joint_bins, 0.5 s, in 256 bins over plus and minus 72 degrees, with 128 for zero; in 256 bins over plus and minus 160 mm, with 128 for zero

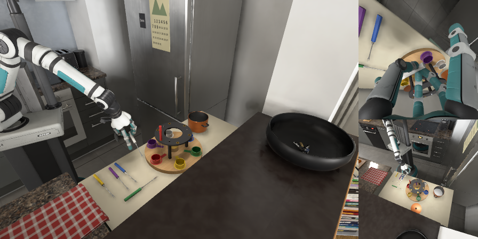R joints -57 27 103 24 37 -50, 329 533 169, -7 34 -94, 1 94 34, 9, tips 0 -12 146, 95 -31 143, 6 11 145, -7 11 146, -97 -31 142. Torso joints 673. Base. Camera 1188 374 809, -74 39 -55, 47 88 0

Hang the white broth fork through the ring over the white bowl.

133 123 126 196 131 120 0 128 128 128 126 129 129 128 128 128 127 127 128 128 128 128 128 128 128 128
